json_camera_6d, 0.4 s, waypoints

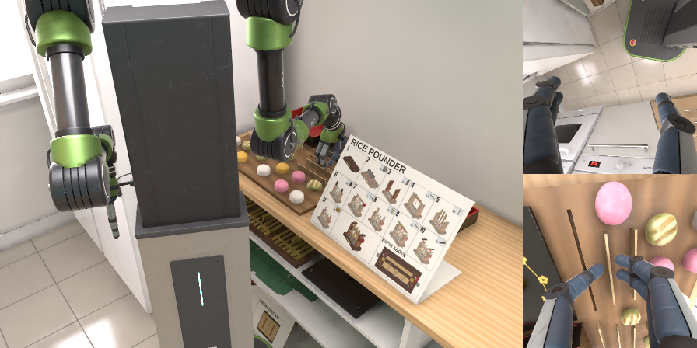R 231 -39 1708, -10 87 47, -80 22 -56, 16, tips 0 -17 146, 12 16 147, -12 16 147. L -419 111 1400, -3 67 74, 21 73 -65, 126, tips 0 75 145, 12 -74 147, -12 -74 147. Base. Camera 987, -2 -83 -56
{"right": {"position": [0.231, -0.039, 1.708], "rotation": [0.594, 0.435, -0.677, -0.798, 0.215, -0.562], "gripper": 0.016, "thumb": [0.000, -0.017, 0.146], "index": [0.012, 0.016, 0.147], "middle": [-0.012, 0.016, 0.147]}, "left": {"position": [-0.419, 0.111, 1.400], "rotation": [0.977, -0.134, 0.164, 0.209, 0.730, -0.651], "gripper": 0.126, "thumb": [0.000, 0.075, 0.145], "index": [0.012, -0.074, 0.147], "middle": [-0.012, -0.074, 0.147]}, "base": [0.000, 0.000, 0.000]}

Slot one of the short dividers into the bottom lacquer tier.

{"right": {"position": [0.227, -0.014, 1.725], "rotation": [0.613, 0.427, -0.665, -0.784, 0.219, -0.581], "gripper": 0.016, "thumb": [0.000, -0.017, 0.146], "index": [0.012, 0.016, 0.147], "middle": [-0.012, 0.016, 0.147]}, "left": {"position": [-0.419, 0.111, 1.400], "rotation": [0.977, -0.134, 0.164, 0.209, 0.729, -0.651], "gripper": 0.126, "thumb": [0.000, 0.075, 0.145], "index": [0.012, -0.074, 0.147], "middle": [-0.012, -0.074, 0.147]}, "base": [0.000, 0.000, 0.000]}
